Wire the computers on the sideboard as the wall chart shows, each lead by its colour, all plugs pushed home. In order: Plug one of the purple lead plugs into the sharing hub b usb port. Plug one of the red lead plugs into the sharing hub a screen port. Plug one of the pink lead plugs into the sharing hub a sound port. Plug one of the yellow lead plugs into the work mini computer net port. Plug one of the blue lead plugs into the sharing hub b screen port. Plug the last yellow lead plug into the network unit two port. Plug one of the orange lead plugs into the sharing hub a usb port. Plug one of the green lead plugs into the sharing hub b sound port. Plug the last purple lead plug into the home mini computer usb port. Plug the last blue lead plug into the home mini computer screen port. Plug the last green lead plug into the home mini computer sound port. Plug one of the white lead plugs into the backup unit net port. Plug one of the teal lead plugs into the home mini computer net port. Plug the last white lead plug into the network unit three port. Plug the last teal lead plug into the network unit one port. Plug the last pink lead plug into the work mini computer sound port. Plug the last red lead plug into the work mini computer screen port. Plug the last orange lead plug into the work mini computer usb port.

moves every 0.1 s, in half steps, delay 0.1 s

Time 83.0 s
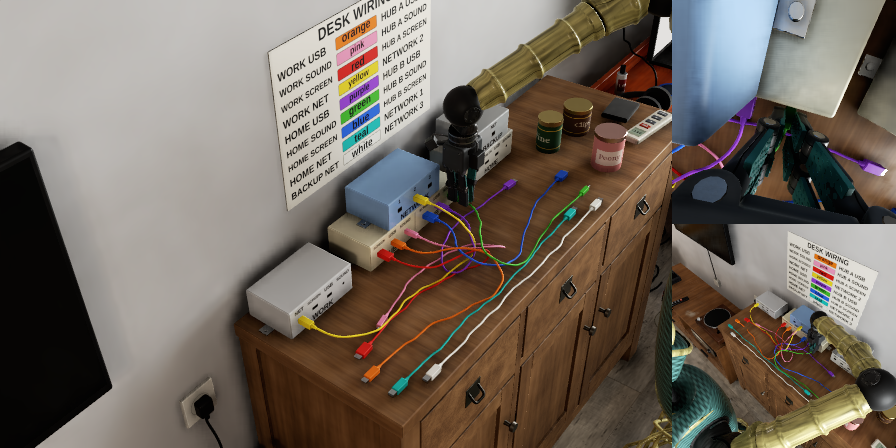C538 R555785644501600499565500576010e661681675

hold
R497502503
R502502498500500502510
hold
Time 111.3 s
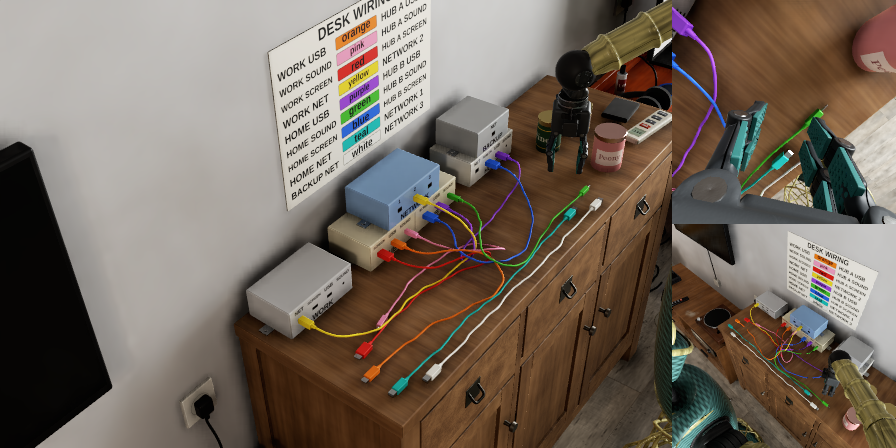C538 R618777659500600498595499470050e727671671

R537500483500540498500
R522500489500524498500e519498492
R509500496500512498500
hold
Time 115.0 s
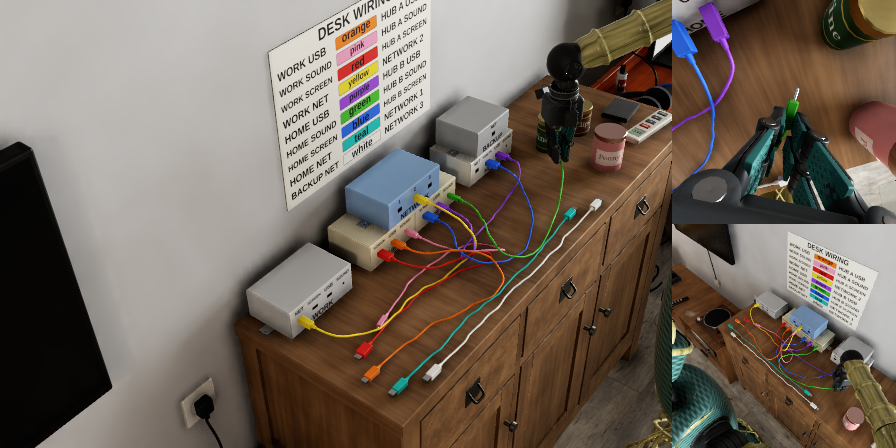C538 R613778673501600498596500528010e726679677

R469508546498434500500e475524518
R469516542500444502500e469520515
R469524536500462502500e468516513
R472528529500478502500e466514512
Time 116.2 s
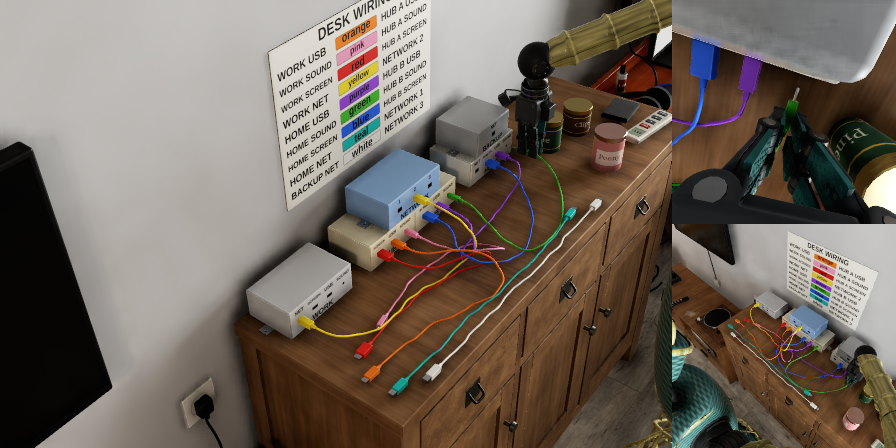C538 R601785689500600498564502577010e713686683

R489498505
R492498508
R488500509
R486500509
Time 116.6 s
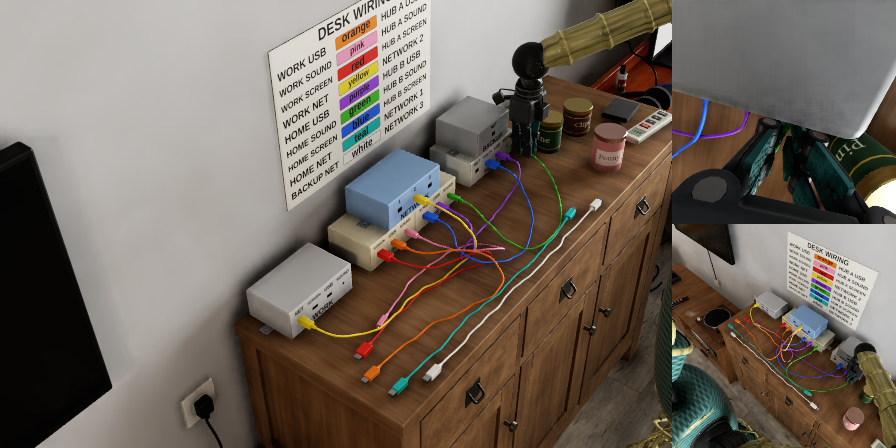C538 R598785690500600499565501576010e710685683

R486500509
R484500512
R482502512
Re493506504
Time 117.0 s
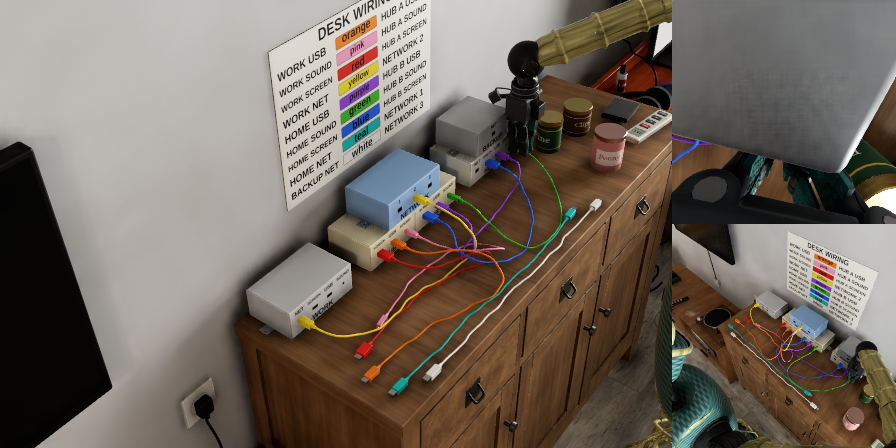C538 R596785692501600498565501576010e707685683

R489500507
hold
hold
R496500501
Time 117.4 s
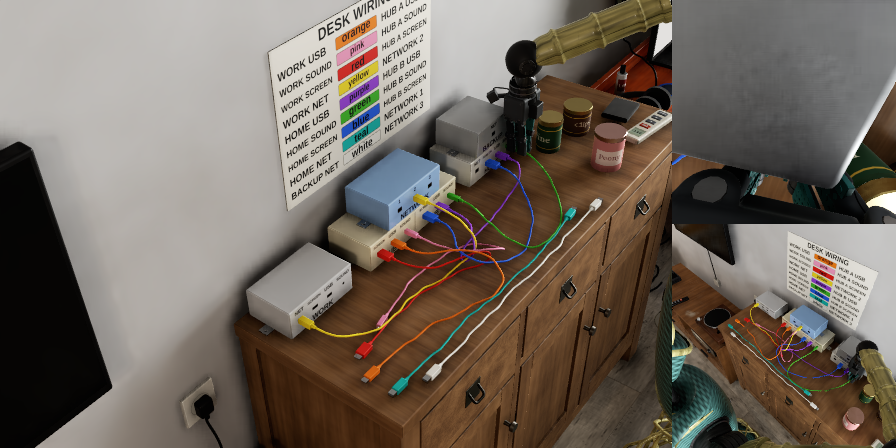C538 R595785692501600498565500576010e706686683

R502500498502498502510
R501500496
R501500496500500502500
hold
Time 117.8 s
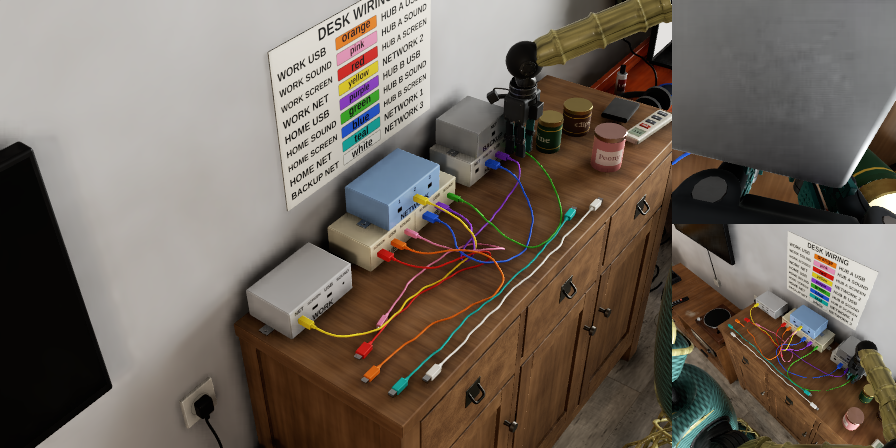C538 R595786692501600499564500577020e707685683

R502498500
R502490498
R505480493500500498500
R516466480498506498500
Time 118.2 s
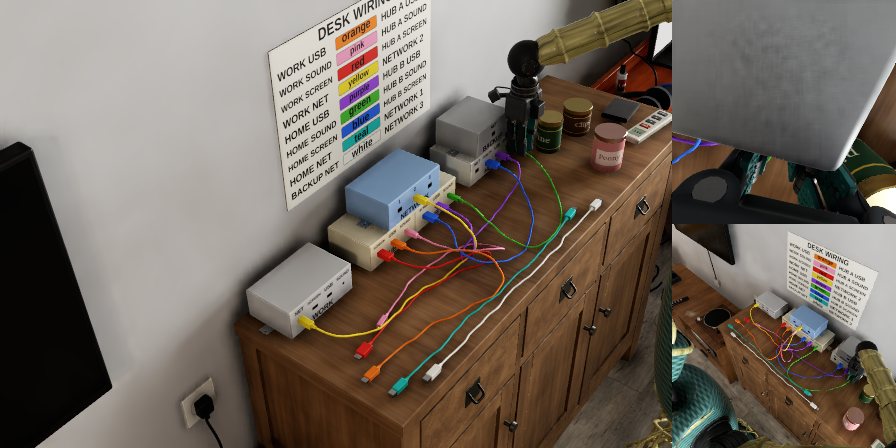C538 R596784692500600499565501576020e708685683

R529458467498516500500e541488489
R545464447500532500500e554486486
R554476430500548500500e555480481
R554488420500564498500e550474478
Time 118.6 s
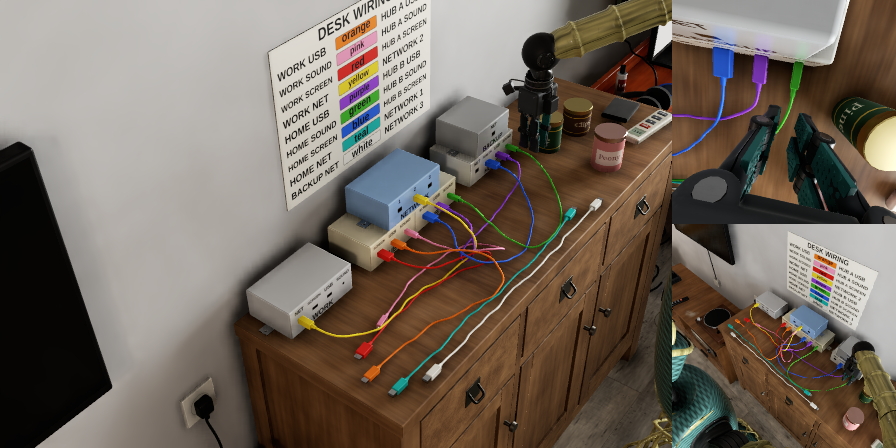C538 R604777683500600499577501564020e716682680

R553496416500574498500e542474476
R553500416500578498500e535472474
R553500416498580498530e535470472
R552500414498580498500e533468472
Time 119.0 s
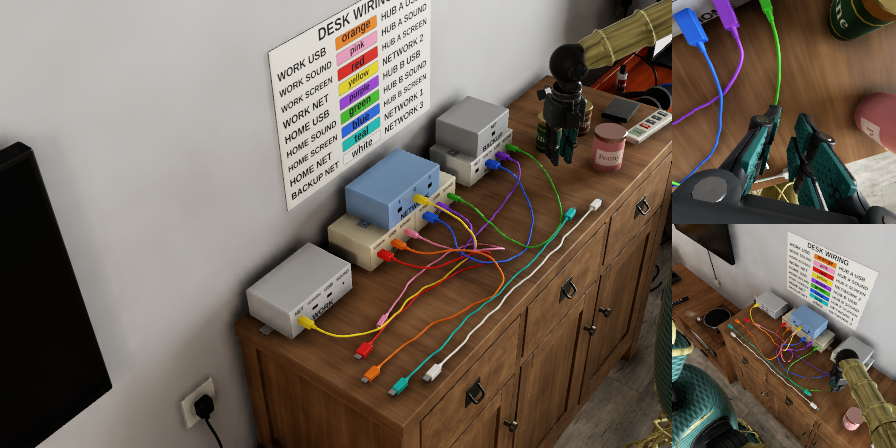C538 R615776665500600499599500514020e726676675

R550500415498578498500e530468471
R550500421497572497500e526466469
R544502431497564497500e520470471
R532500450498548498500e513476477
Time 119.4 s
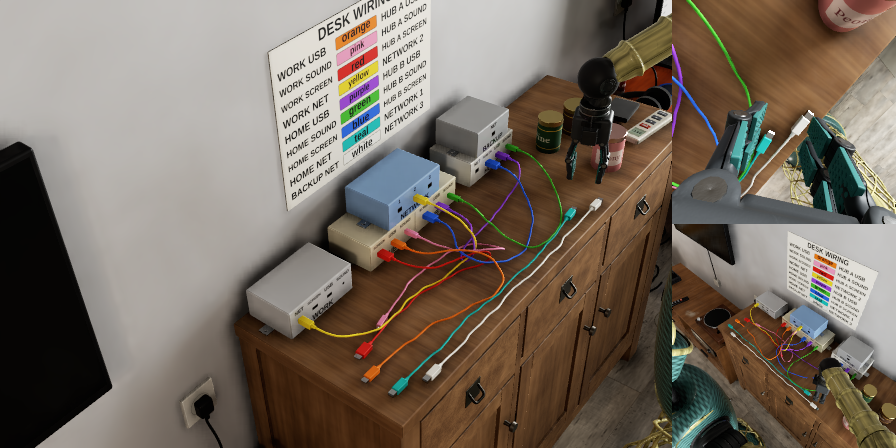C538 R626776647500600498591499459050e733669668

R519500467498530498500e507484486
R509500484500514498500e501492494
Re500498498
hold
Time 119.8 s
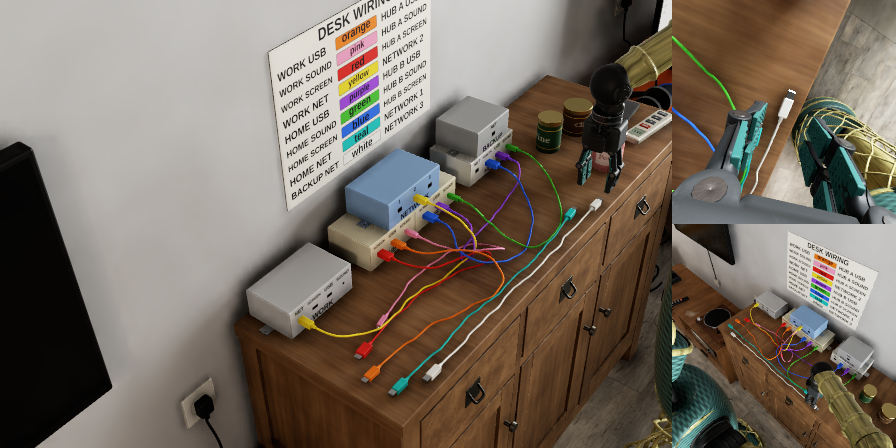C538 R630777641501600498581498442050e735665665

hold
R499514496500504500471
R496530493500506500500
R494546491502508500500e461496511
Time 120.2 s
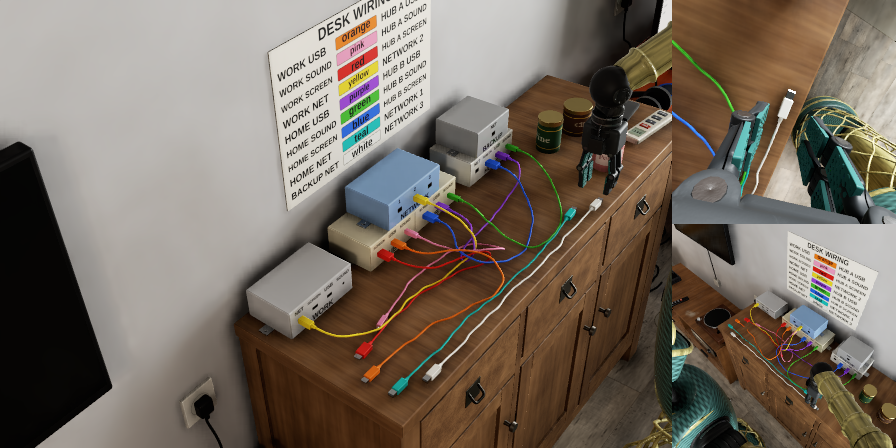C538 R630779641500600498580498440036e735665665

R493556489502510500500e452498513
R496552491502508502500e458500512
R497540495502504502500e469502509
R499526496
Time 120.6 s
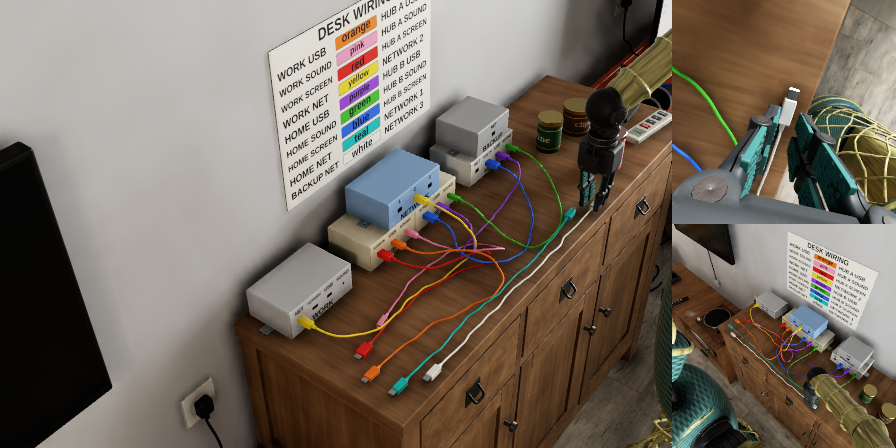C538 R629790639501600499577499436021e725664667

R500516498
hold
R500502500
R500500500500500500479
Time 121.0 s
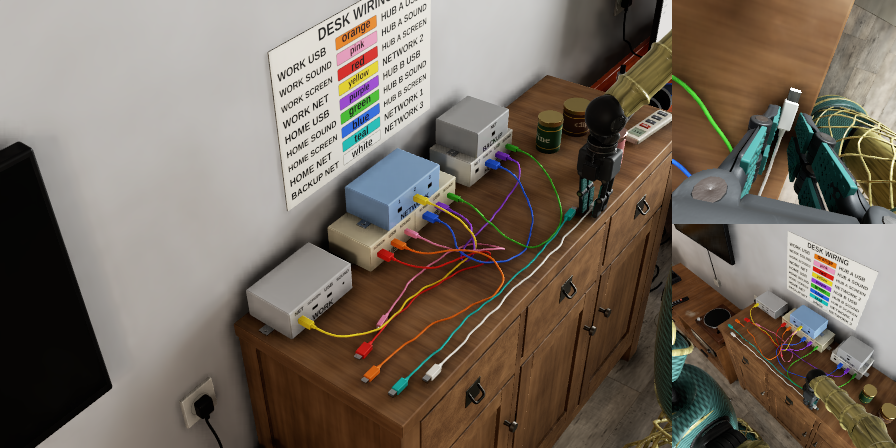C538 R629793639500600499576499435021e722665668

hold
hold
hold
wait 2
R500488498
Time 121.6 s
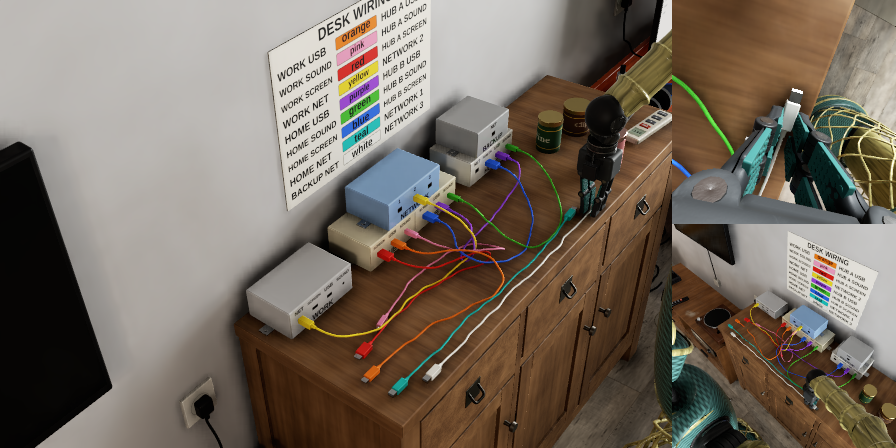C538 R629793639500600499576499435014e722665668

R500474500
R498454502498496500500e530498489
R494438508498490500500e536498488
R482436519500478498500e526502496
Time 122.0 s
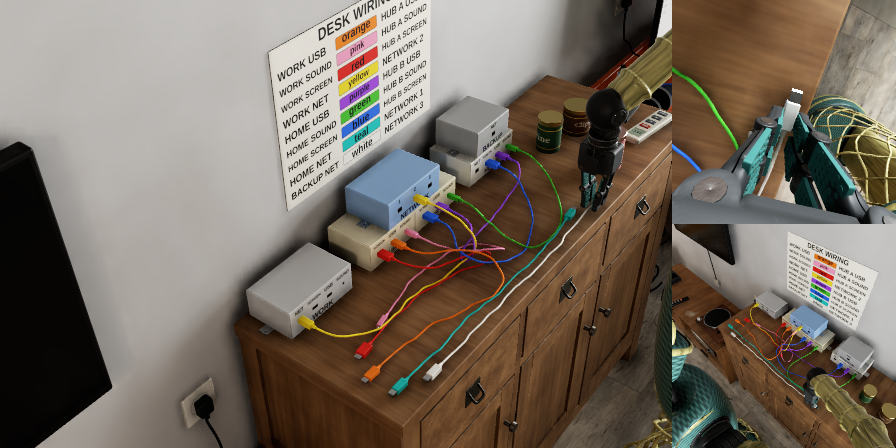C538 R629787639500600499577499436014e726664666

R469442527500462498500
R457456538500446500500
R449470548500434500500e481524523
R446476553500430500500e474530529
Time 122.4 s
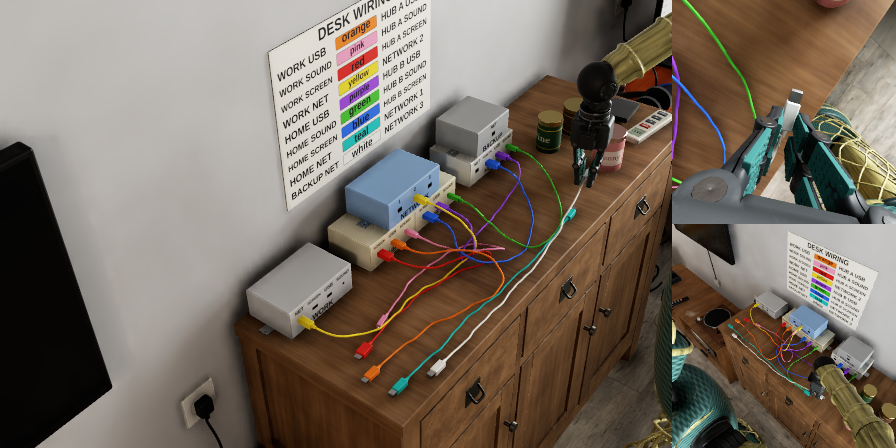C538 R623775645500600498591499460014e729665667

R445478554498430500500e471526527
R446476551498428502500e468522524
R446476551500428502500e468520520
R446476551500428502500e465520518
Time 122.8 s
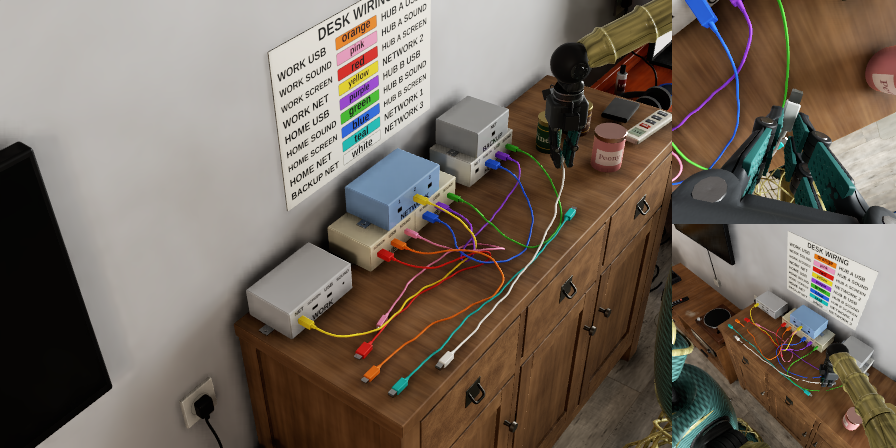C538 R611769657501600497599499512014e723671672

R446478551500428502500e463518519
R448482551500434502500e463516517
R449490548500442502500e460518515
R456502541500458502500e462516513
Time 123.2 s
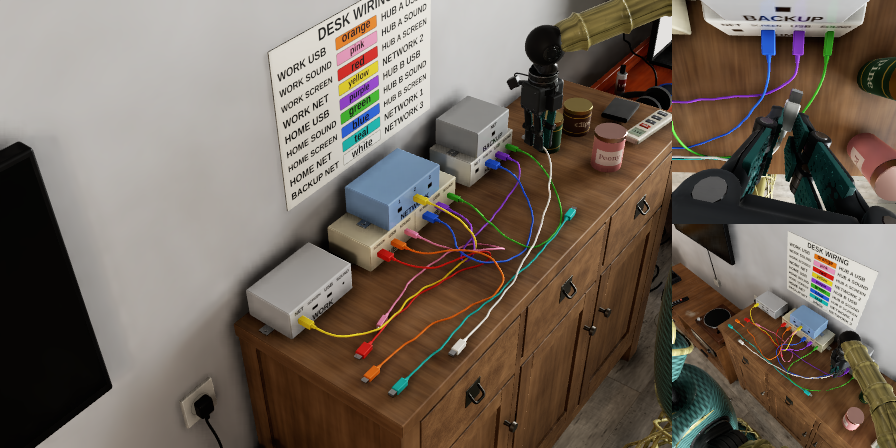C538 R599765669501600497580501561014e714675676

R462514531500474502500e465512510
R474516520500488502500e473510508
R486514511500496500500
R495506505
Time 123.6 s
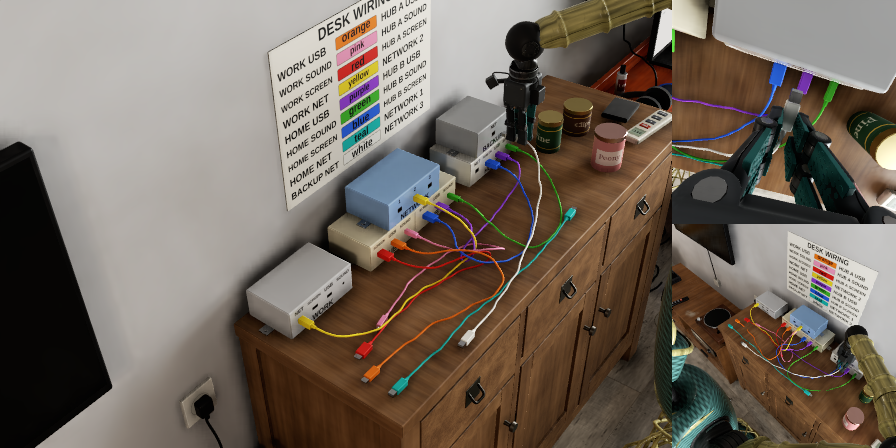C538 R591767676501600497564502577014e707678679

hold
hold
hold
R489500498502502502500
R481502498505502503500
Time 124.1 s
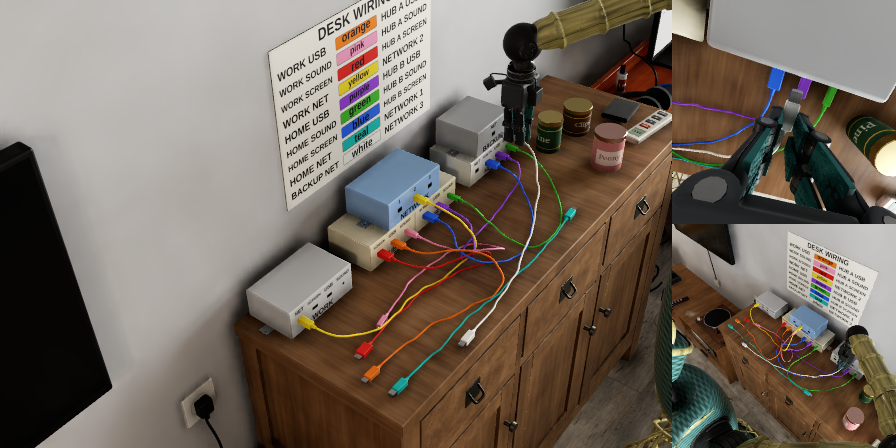C538 R591768677501600497564502577014e706678679

R484502502504502501500
R489500505
R491500506
R490500509
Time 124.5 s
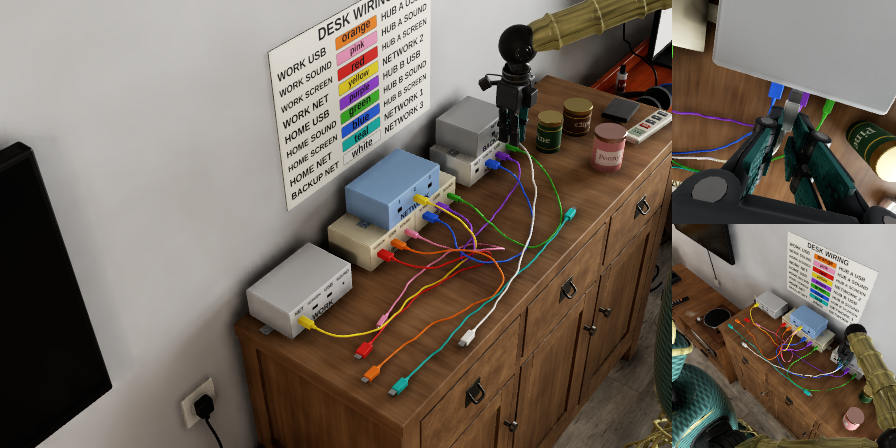C538 R587768677500600499565500576014e703677679

R488498509
R486500509
R484500512
R484500512
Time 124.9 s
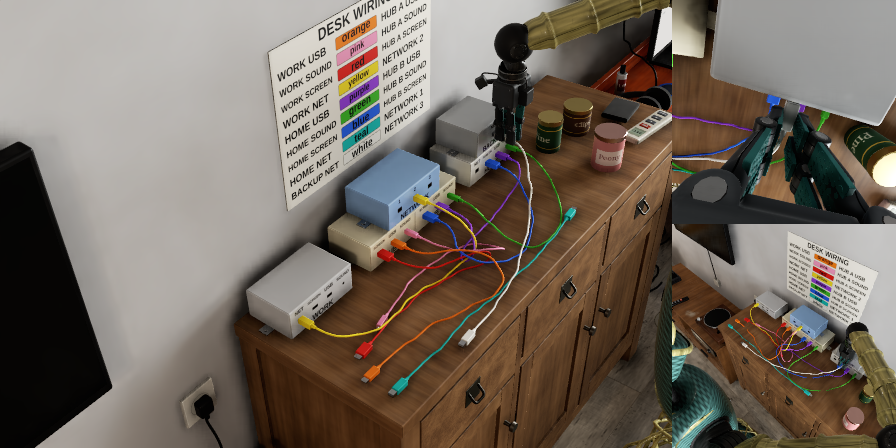C538 R585768679501600499565501576014e701677679

R486500511
hold
hold
hold
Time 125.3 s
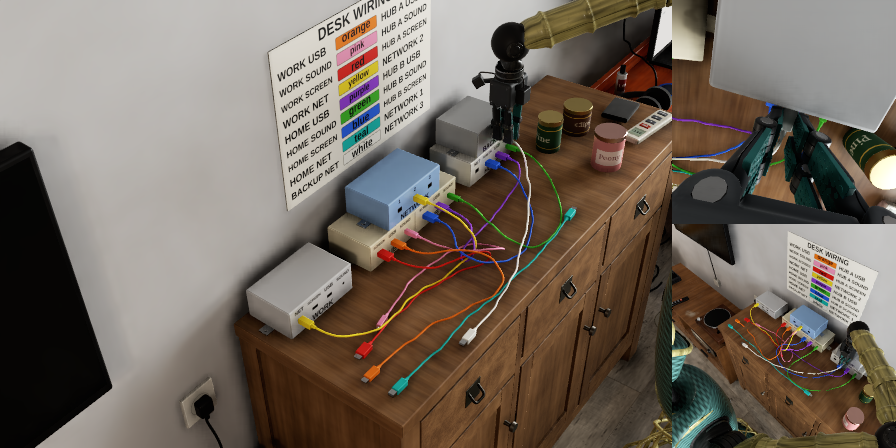C538 R584768680501600499565500576014e699677679

R497500503e507506503
R500500498503500503510
R502500498
hold
R500500498500500500500
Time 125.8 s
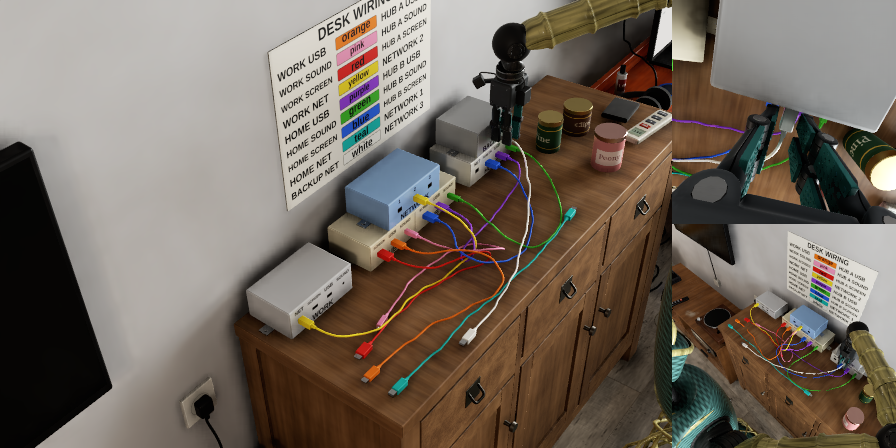C538 R584768680500600500565500576024e700678679

R500498498
R502490498
R507478494
R518468481498506498500
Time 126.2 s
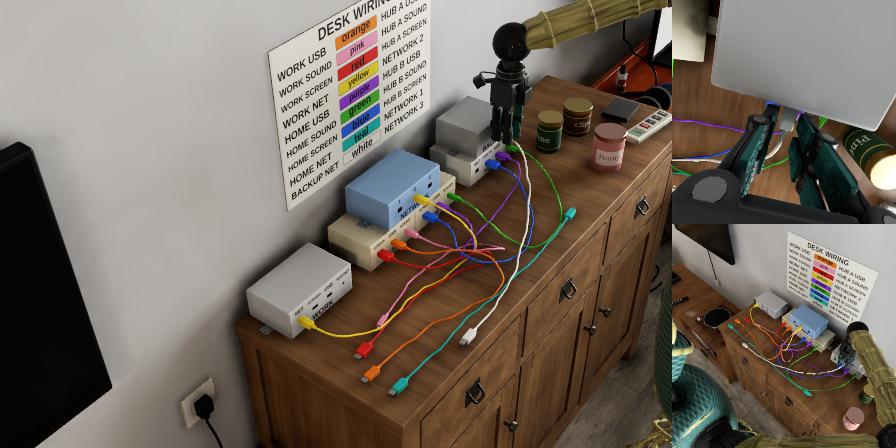C538 R585767680500600500565500576024e701677679

R529464467498514498500e533486491
R539474448500532500500e540482487
R547490434500548500500e541474482
R547508426500564498500e532470478
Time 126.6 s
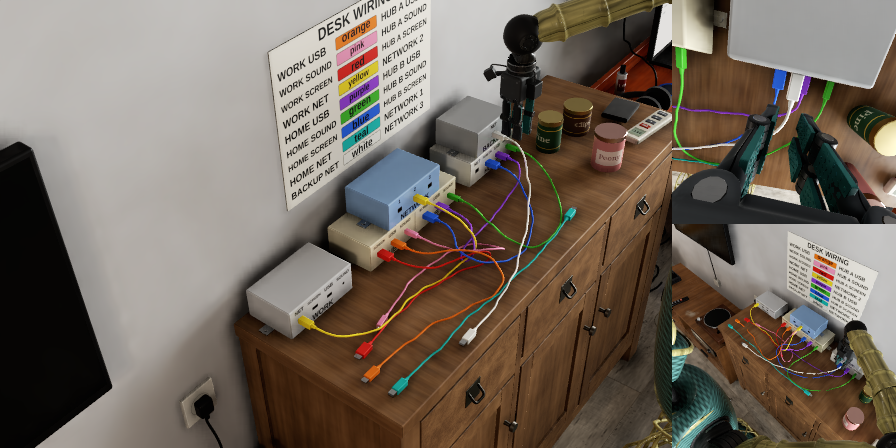C538 R591761673500600499574501567024e707674676

R543522420500574498526e523468476
R543530420498578498500e517466474
R543530420498578498500e512462473
R543530420498578498500e507460470
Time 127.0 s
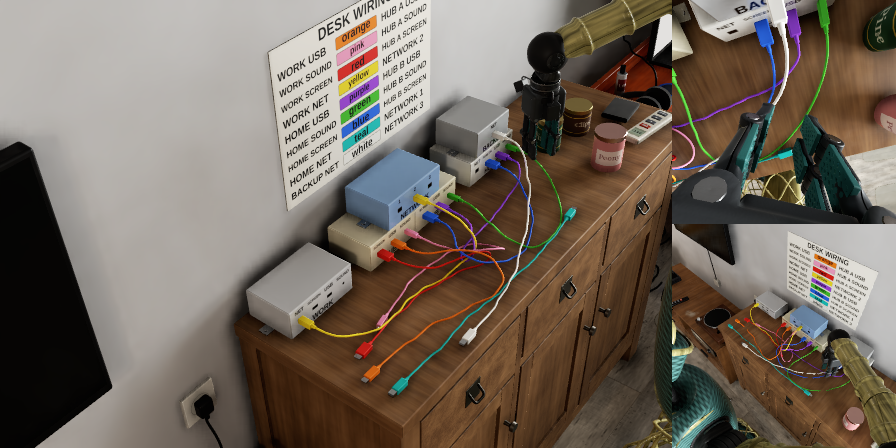C538 R601765656500600499598500521045e713667671

R544530422500576498500e501458467
R539530430500570498500e494458466
R533530439498560498500e489462470
R523526456498542498500e489476480
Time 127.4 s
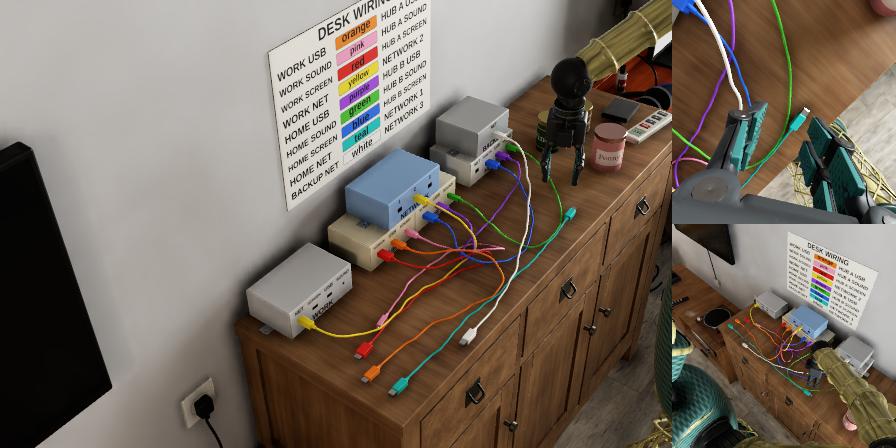C538 R610772640500600499594499465050e713657664

R515518474498524498500
R506510488498512498500
R502502498
R500500500500500500500
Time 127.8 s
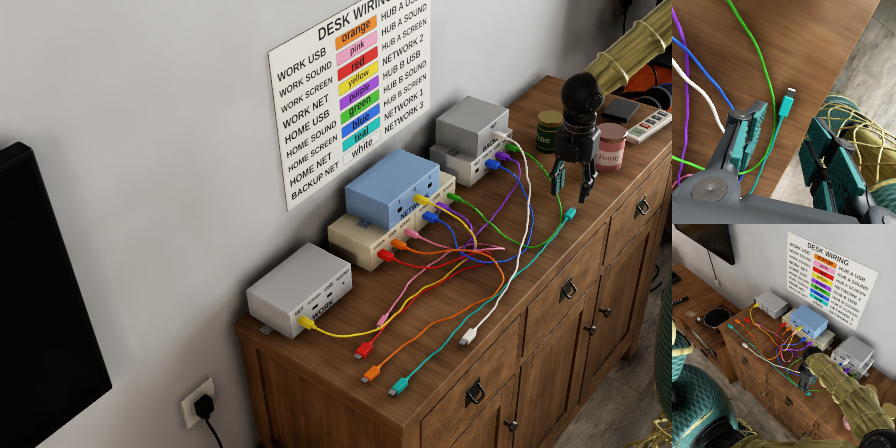C538 R614776633501600497584498445050e711654661

hold
R500502498500500500477
R497514497
R497528495502502502500
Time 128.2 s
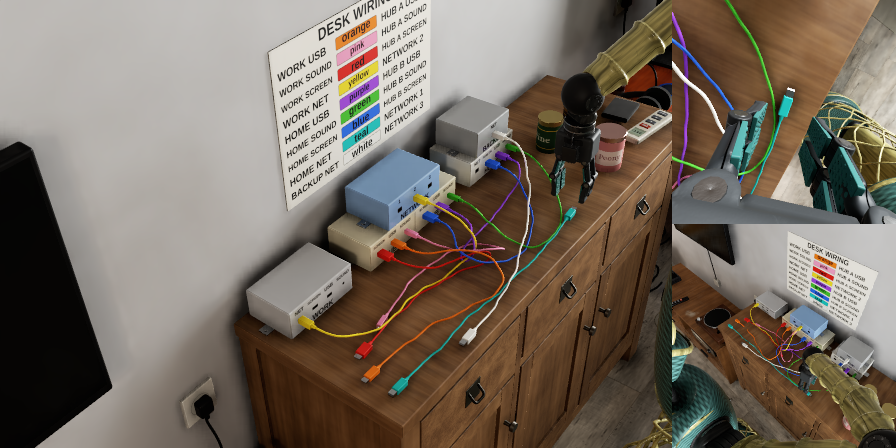C538 R614777633501600497583498445045e711654661

R496546491e460498503
R495556489502504502500e448502506
R496552493e452504505
R497538497502502500500e464504504
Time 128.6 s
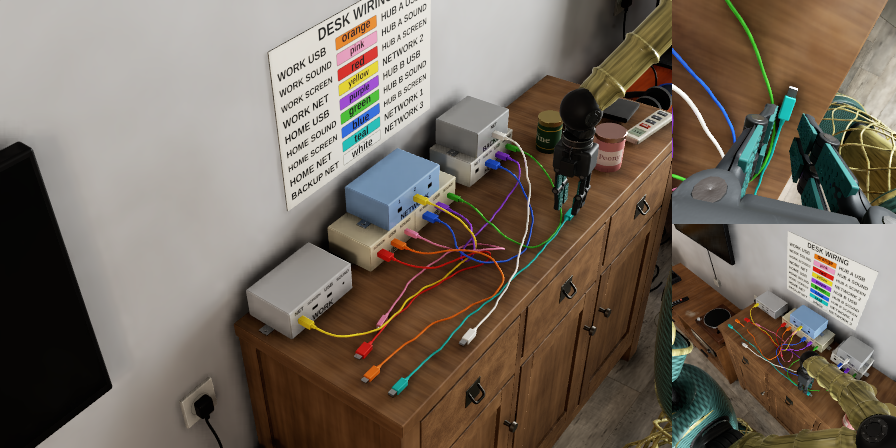C538 R613786631500600498582499443027e702653661

R500524498e478504503
R500516498e488504503
hold
hold
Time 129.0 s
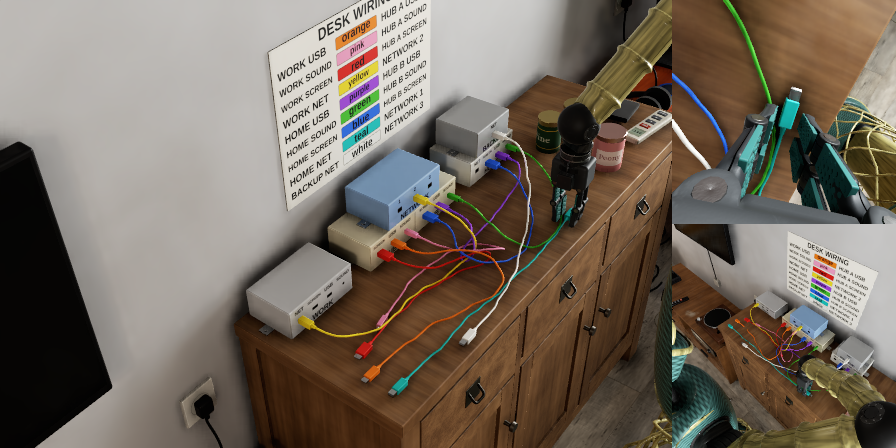C538 R613792631500600499582499442027e697654662

R500500500500500502473
hold
hold
hold
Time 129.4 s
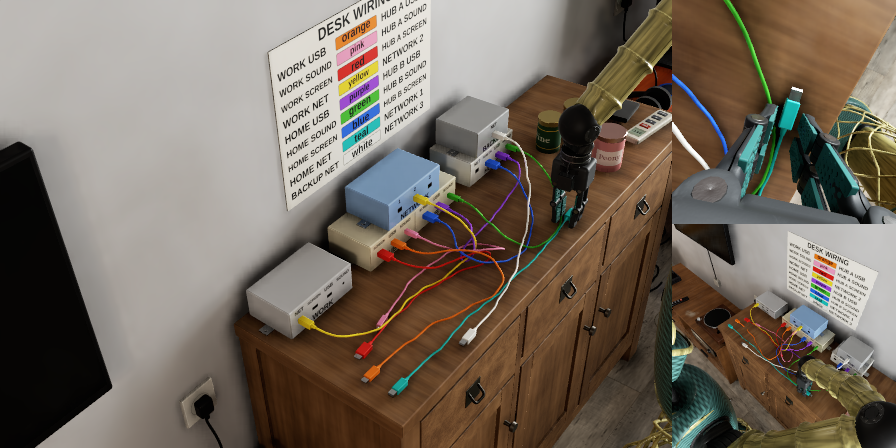C538 R613793631500600499582500442027e697654662

hold
hold
hold
hold
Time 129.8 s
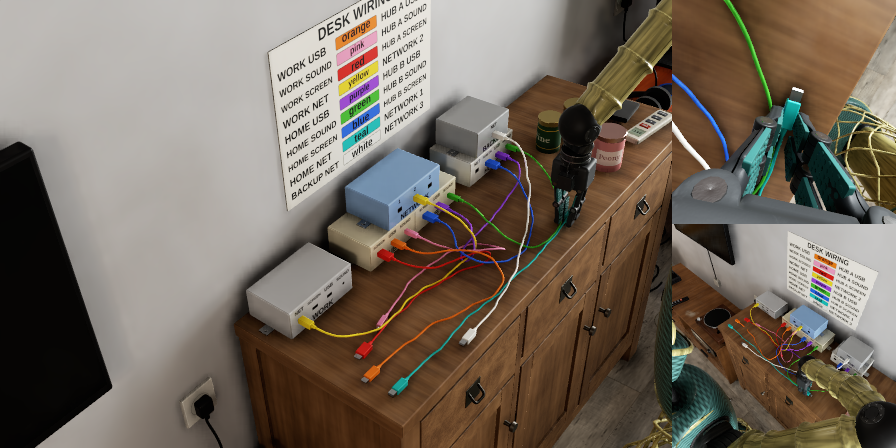C538 R613793631500600499582500442014e697654662

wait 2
R500488498
R500474500
R500452502500498498500e538494495
R497432505500494498500e548496495
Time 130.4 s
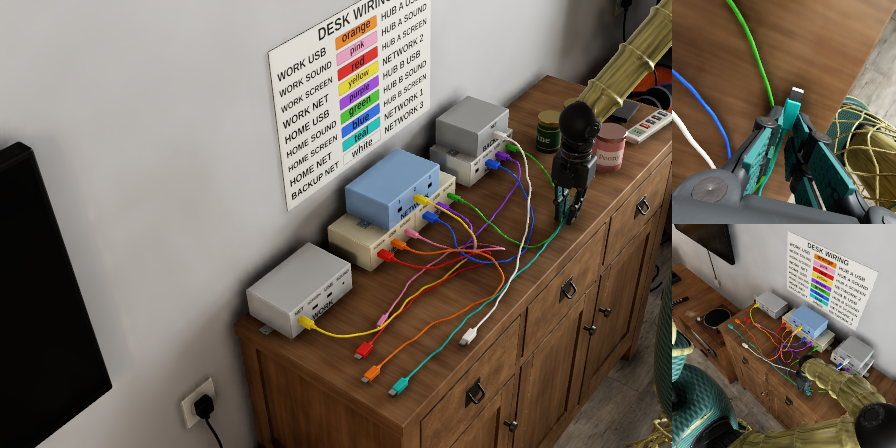C538 R613790631500600499582500442014e699653661

R487428513500480500500e547502500
R475432524498464500500e535514510
R463448535498448498500e517528523
R455464545500436498500e499536531
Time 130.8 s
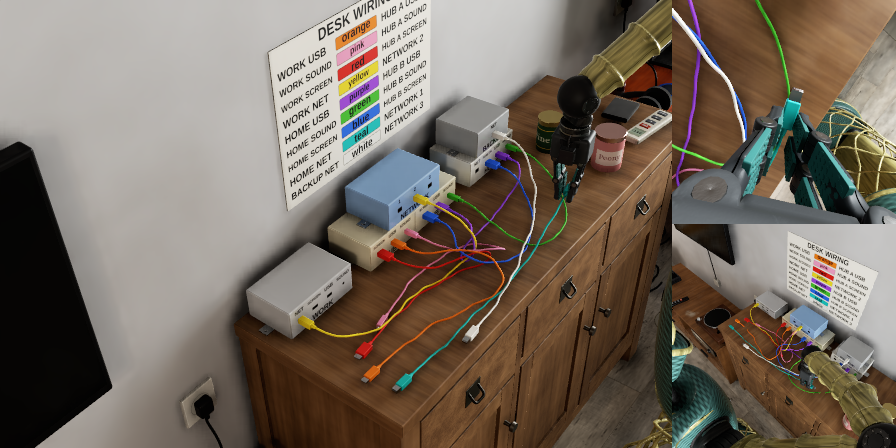C538 R610775634500600499589500455014e709654662

R451472548500430500500e490540535
R449472548498428500500e487538534
R451474548498426500500e482536529
R451476548500426502500e481534525
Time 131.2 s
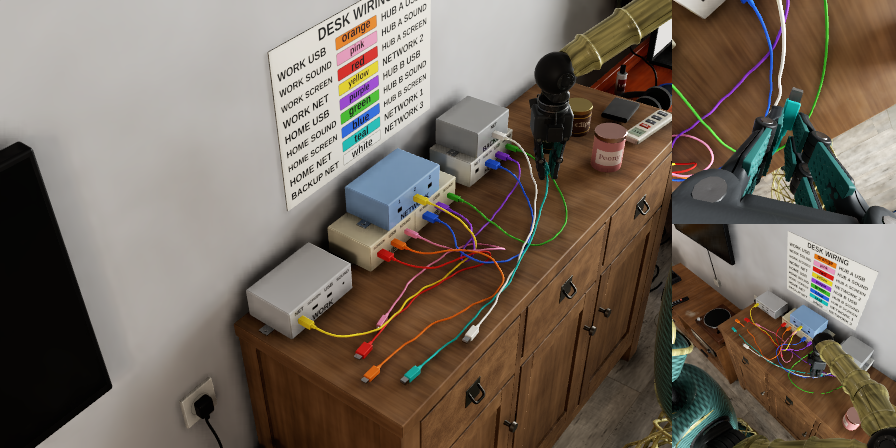C538 R600768644501600497600499505014e708662669

R451476548500428502500e477532524
R453482548500430502500e472530523
R460502540500438502500e472530521
R468530532500450500500e470532521
